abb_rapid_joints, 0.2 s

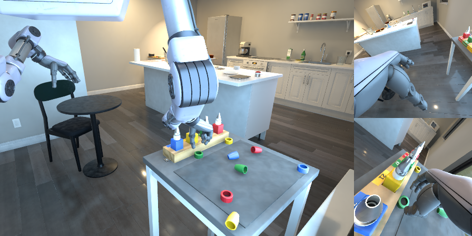R joints -41 6 101 -39 -51 89, 178 -386 919, 0 0 -100, 47 -88 0, 49, tips 15 15 125, 23 79 125, 5 79 125, -11 40 66, -27 37 59. L joints 9 12 114 48 -95 -16, 460 194 1146, -18 -26 -95, -77 64 -3, 96, tips 15 12 123, 26 -105 124, 5 -106 125, -16 -106 122, -40 -102 103. Torso joints 713. Base. Camera -582 -148 1347, 92 -17 -37, -18 -98 1
T_ROB_R: MoveAbsJ [-40.5,6.0,100.7,-38.9,-50.8,89.2], vmax, fine, tool0;
T_ROB_R: g_MoveTo 48.7;
T_ROB_R: Set_thumb [14.5,15.3,124.5];
T_ROB_R: Set_index [23.4,79.2,125.5];
T_ROB_R: Set_middle [5.0,78.9,125.4];
T_ROB_R: Set_ring [-11.3,40.1,66.0];
T_ROB_R: Set_little [-27.0,37.2,59.4];
T_ROB_L: MoveAbsJ [9.4,12.0,114.2,48.5,-94.8,-16.3], vmax, fine, tool0;
T_ROB_L: g_MoveTo 96.0;
T_ROB_L: Set_thumb [15.0,12.0,123.1];
T_ROB_L: Set_index [25.9,-105.4,124.4];
T_ROB_L: Set_middle [5.0,-106.2,125.3];
T_ROB_L: Set_ring [-16.1,-106.3,121.7];
T_ROB_L: Set_little [-39.7,-102.0,103.2];
Set_torso [712.9];
Set_base [0.0,0.0,0.0];

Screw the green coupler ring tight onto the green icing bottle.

T_ROB_R: MoveAbsJ [-39.0,5.8,96.2,-40.6,-48.3,91.6], vmax, fine, tool0;
T_ROB_R: g_MoveTo 48.9;
T_ROB_R: Set_thumb [14.6,15.1,124.5];
T_ROB_R: Set_index [23.6,79.3,125.5];
T_ROB_R: Set_middle [5.0,78.6,125.3];
T_ROB_R: Set_ring [-11.5,40.1,65.4];
T_ROB_R: Set_little [-27.2,37.1,59.4];
Set_base [0.1,-0.1,0.0];
